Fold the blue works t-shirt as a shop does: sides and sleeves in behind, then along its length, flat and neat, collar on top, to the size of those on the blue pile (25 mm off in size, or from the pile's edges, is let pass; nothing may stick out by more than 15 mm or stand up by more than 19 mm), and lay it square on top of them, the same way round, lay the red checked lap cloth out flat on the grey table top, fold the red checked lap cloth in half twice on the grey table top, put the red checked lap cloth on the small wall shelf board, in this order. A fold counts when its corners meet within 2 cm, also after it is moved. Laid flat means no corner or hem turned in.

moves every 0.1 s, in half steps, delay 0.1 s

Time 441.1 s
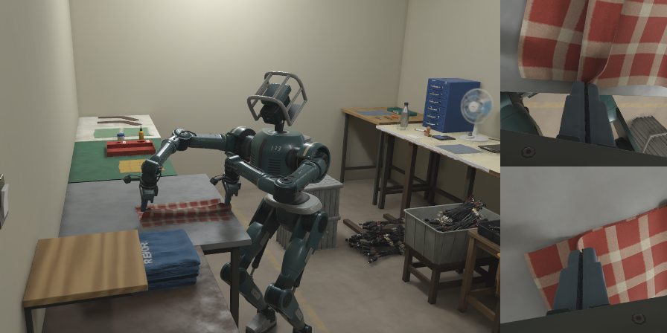C518 R386702722477594524471469591002e418638780 L475702745487595529471468590001e531659674

R491446533490500497500 L491448530494500498500
R489448536491500499500 L490452532494500498500
R488452541492500497500 L490454535494500498500
R488452541492500497500 L489456536496500499500
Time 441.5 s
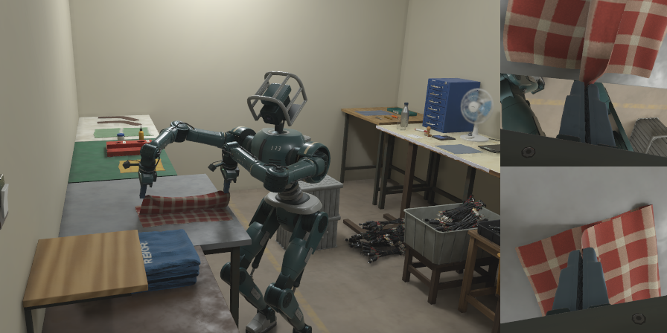C518 R384690729479596516470478593002e415632792 L473690751489596524470474592001e523650679

R487452540492500497500 L489456536496500499500
R488452541491500496500 L490456535496500499500
R487452542491500496500e497480552 L490456535496500499500
R487454542492500497500 L489458536497500498500
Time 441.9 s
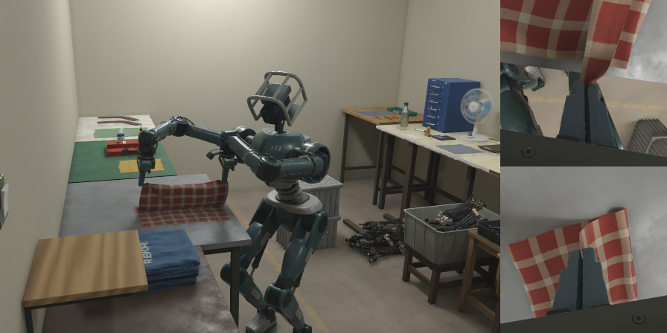C518 R381679738481598510469485594002e413628804 L470680759490597521470477593001e516643687

R486456544492502497500 L489460536497500498500
R487464550492502497500 L489468536
R486468554492500497500 L488476538
R487470557492500497500 L489480539
